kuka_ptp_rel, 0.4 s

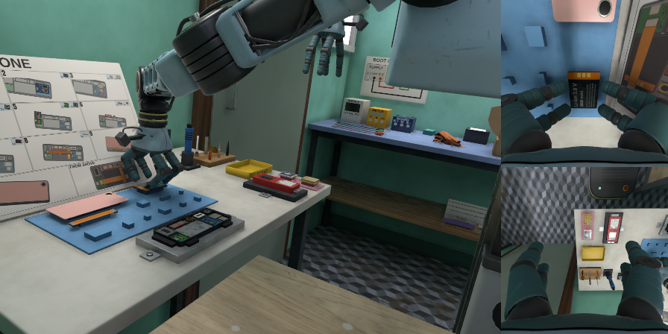R joints -8 126 16 130 122 -72 -47, 355 -271 1122, 0 0 -100, 0 100 0, 112, tips 19 -66 131, 19 66 131, -19 66 131, -19 -66 131. L joints 58 5 -65 42 -127 80 33, 573 92 838, 0 0 -100, 100 0 0, 37, tips 19 27 111, 19 -27 111, -19 -26 111, -19 27 111. Torso joints 775. Base. Camera -9 659 1119, 49 -83 -26, -84 -53 11

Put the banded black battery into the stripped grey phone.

L: PTP_REL {A1 -0.32, A2 -0.52, A3 -0.20, A4 -1.37, A5 -0.06, A6 -1.05, A7 -0.52}
L: GRIP(36.5)
